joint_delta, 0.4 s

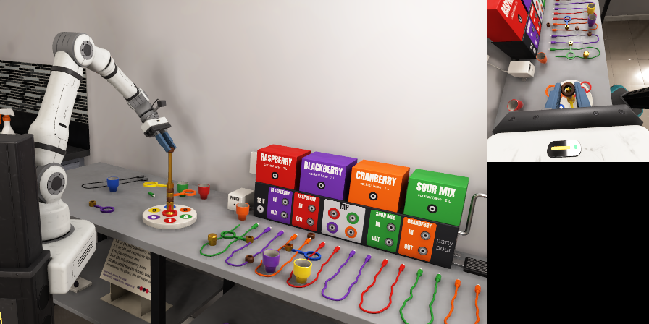R joints 22 19 106 -46 68 -62, 445 -318 1148, -31 -59 -75, -89 46 0, 26. Torso joints 558. Base. Camera -1110 -522 1518, 97 -5 -26, -4 -100 5

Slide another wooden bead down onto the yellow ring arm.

R500539531477453555475 B500500500
